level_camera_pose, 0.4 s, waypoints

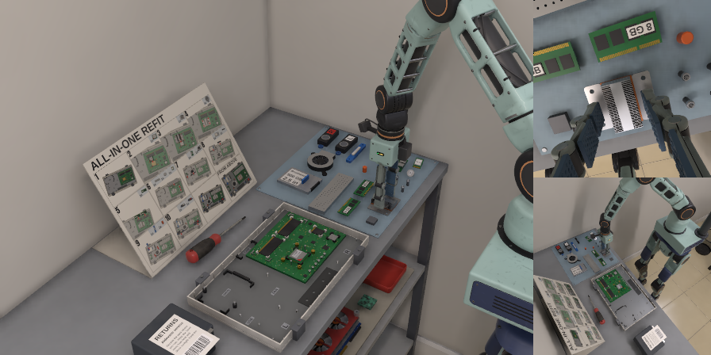R 264 1044 1314, 0 100 0, 57 0 82, 47. Base. Camera 1077, -2 60 80, 100 3 0
R566761578500600500557500582047 B500500500

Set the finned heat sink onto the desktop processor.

R566762579500600500557500582047
